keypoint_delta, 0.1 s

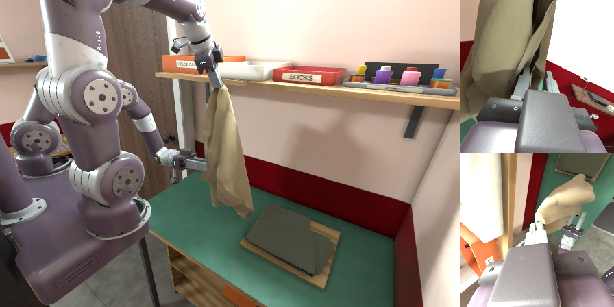R -43 100 737, 26 84 48, -9 51 -85, 3. L -84 386 701, 90 -3 -43, -42 -23 -88, 31. Base. Camera 717, 0 43 90, 100 -1 0

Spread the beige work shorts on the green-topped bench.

R499499500501503496502498504 L504496501497497497499495497 B500500500
